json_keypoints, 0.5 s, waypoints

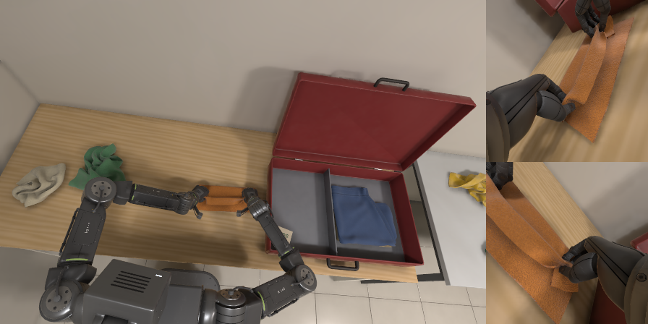R 523 -273 808, 5 2 -100, 96 26 6, 0, tips 15 37 103, 21 50 106, 3 48 105, -10 42 102, -23 43 92. L 503 -75 807, 5 -3 -100, -85 52 -5, 0, tips 17 -38 102, 13 -51 106, 3 -47 104, -11 -43 102, -23 -44 92. Base. Camera 125 -152 1965, 45 -7 -89, 7 -99 12
{"right": {"points": [516.5, -274.7, 927.6, 513.2, -275.3, 807.3, 532.5, -270.0, 808.4], "thumb": [15.1, 37.3, 102.5], "index": [20.5, 49.5, 105.9], "middle": [2.8, 47.8, 104.9], "ring": [-10.3, 42.1, 102.1], "little": [-23.4, 43.2, 91.7]}, "left": {"points": [497.1, -71.9, 927.3, 494.2, -69.9, 806.9, 511.2, -80.3, 808.0], "thumb": [16.7, -38.5, 101.5], "index": [13.0, -51.5, 105.8], "middle": [3.1, -46.5, 104.4], "ring": [-10.8, -42.7, 102.3], "little": [-23.4, -43.7, 92.1]}, "base": [0.0, 0.0, 0.000]}

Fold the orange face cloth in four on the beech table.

{"right": {"points": [524.3, -276.4, 933.2, 522.7, -276.4, 812.8, 541.9, -271.1, 814.2], "thumb": [14.0, 40.8, 98.5], "index": [17.7, 46.1, 102.9], "middle": [3.8, 51.3, 103.9], "ring": [-10.8, 51.1, 103.1], "little": [-24.3, 53.8, 92.7]}, "left": {"points": [506.6, -72.0, 932.4, 503.7, -69.8, 812.1, 520.7, -80.2, 813.1], "thumb": [14.7, -40.0, 99.0], "index": [16.9, -45.5, 102.8], "middle": [3.6, -51.0, 103.9], "ring": [-10.8, -51.2, 103.3], "little": [-24.4, -53.7, 93.1]}, "base": [0.1, 0.0, 0.000]}
